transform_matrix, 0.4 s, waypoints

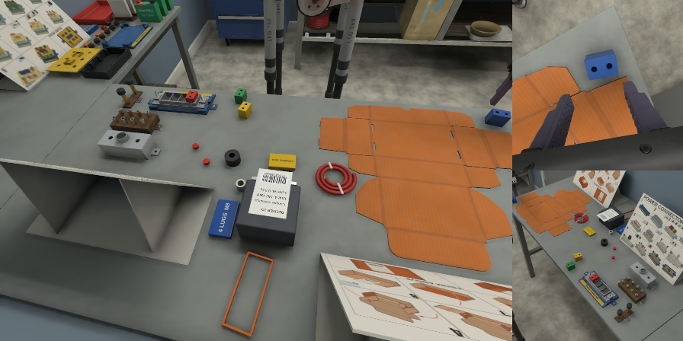R 545 521 81, 0 -1 -100, 26 97 -1, 58. Base. Camera 1146 6 524, -57 -16 -81, -18 98 -7
matrix: -0.966 0.258 -0.001 0.545 0.258 0.966 -0.007 0.521 -0.001 -0.007 -1.000 0.081; gripper: 0.058
base: 0.000 0.000 0.000

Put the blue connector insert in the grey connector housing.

matrix: -0.964 0.267 0.003 0.529 0.267 0.964 -0.008 0.536 -0.005 -0.007 -1.000 0.034
